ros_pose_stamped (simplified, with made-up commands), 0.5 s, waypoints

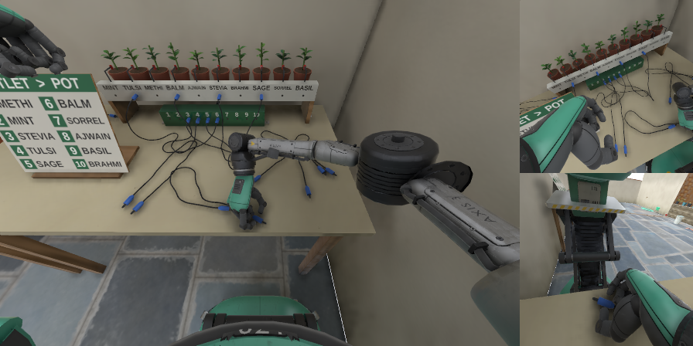R 363 5 8, -24 -42 -88, -87 50 0, 14, tips 17 27 106, 17 67 108, 6 44 74, -10 40 66, -21 39 60. L 468 374 353, -26 -32 -91, -96 3 26, 15, tips 17 -26 106, 17 -68 108, 7 -44 74, -10 -40 66, -21 -40 59. Base. Head 0 43. Camera 137 -1 489, 64 0 -77, 0 -100 0
right_pose: {position: {x: 0.3634, y: 0.0047, z: 0.0075}, orientation: {x: 0.486, y: -0.838, z: 0.124, w: 0.216}}
right_gripper: {position: 0.0138}
right_thumb: {thumb_x: 0.0170, thumb_y: 0.0267, thumb_z: 0.1064}
right_index: {index_x: 0.0173, index_y: 0.0673, index_z: 0.1077}
right_middle: {middle_x: 0.0064, middle_y: 0.0436, middle_z: 0.0743}
right_ring: {ring_x: -0.0096, ring_y: 0.0400, ring_z: 0.0658}
right_little: {little_x: -0.0213, little_y: 0.0395, little_z: 0.0596}
left_pose: {position: {x: 0.4677, y: 0.3737, z: 0.3531}, orientation: {x: 0.695, y: -0.687, z: 0.021, w: 0.212}}
left_gripper: {position: 0.0147}
left_thumb: {thumb_x: 0.0170, thumb_y: -0.0259, thumb_z: 0.1061}
left_index: {index_x: 0.0173, index_y: -0.0676, index_z: 0.1077}
left_middle: {middle_x: 0.0065, middle_y: -0.0436, middle_z: 0.0744}
left_ring: {ring_x: -0.0097, ring_y: -0.0402, ring_z: 0.0658}
left_little: {little_x: -0.0215, little_y: -0.0395, little_z: 0.0592}
base: {forward: 0.0000, left: 0.0000, turn_left: 0.000}
head: {pan: 0.001, tilt: 0.750}

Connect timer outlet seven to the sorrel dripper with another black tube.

right_pose: {position: {x: 0.3635, y: 0.0059, z: -0.0027}, orientation: {x: 0.490, y: -0.837, z: 0.122, w: 0.210}}
right_thumb: {thumb_x: 0.0170, thumb_y: 0.0265, thumb_z: 0.1067}
right_index: {index_x: 0.0168, index_y: 0.0673, index_z: 0.1079}
right_middle: {middle_x: 0.0064, middle_y: 0.0437, middle_z: 0.0741}
right_ring: {ring_x: -0.0097, ring_y: 0.0400, ring_z: 0.0657}
right_little: {little_x: -0.0212, little_y: 0.0395, little_z: 0.0597}
left_pose: {position: {x: 0.4678, y: 0.3745, z: 0.3528}, orientation: {x: 0.696, y: -0.686, z: 0.021, w: 0.214}}
left_gripper: {position: 0.0152}
left_index: {index_x: 0.0174, index_y: -0.0684, index_z: 0.1076}
left_middle: {middle_x: 0.0057, middle_y: -0.0433, middle_z: 0.0736}
left_ring: {ring_x: -0.0097, ring_y: -0.0399, ring_z: 0.0653}
left_little: {little_x: -0.0213, little_y: -0.0395, little_z: 0.0592}
base: {forward: 0.0000, left: 0.0001, turn_left: 0.000}
